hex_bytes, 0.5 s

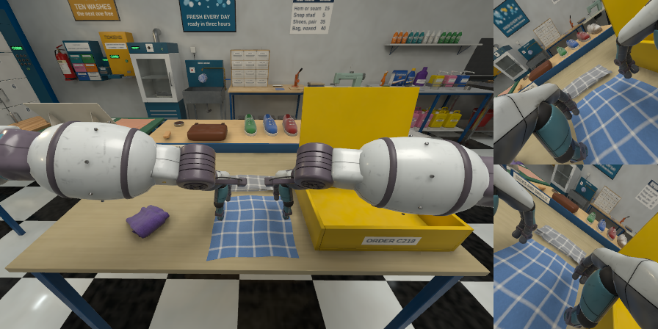R 120 438 460, 1 100 1, -6 -1 100, 64, tips 21 16 153, 34 100 155, 9 101 155. L -80 440 458, 1 100 0, -4 0 -100, 64, tips 21 -16 153, 34 -100 155, 9 -100 154. Base. Head 0 32. Camera 520, 0 52 85, 100 0 0

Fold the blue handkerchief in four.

7E87E797980080080075880080080080080080080080080081081196A800800800767800800800800800800800800800800800800800800
